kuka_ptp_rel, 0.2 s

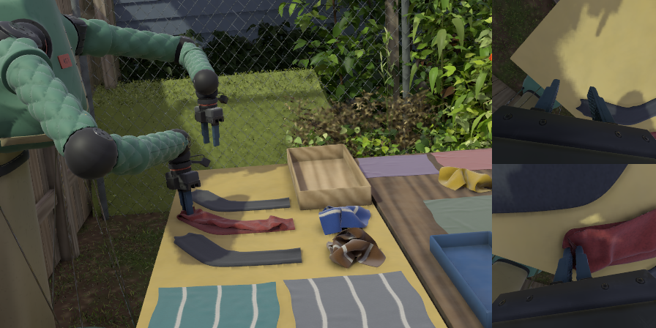R joints 56 51 -93 128 49 -85 36, 511 -182 15, 8 -8 -99, 70 -70 11, 8. L joints 71 52 -92 128 70 -84 118, 561 170 141, -1 1 -100, 64 -77 -1, 50. Torso joints 788. Base. Camera 820 -2072 679, -6 96 -27, 100 4 -8

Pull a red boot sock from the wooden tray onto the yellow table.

R: PTP_REL {A1 -0.01, A2 0.08, A3 -0.26, A4 0.17, A5 -1.52, A6 -0.40, A7 0.39}
R: GRIP(0.0)
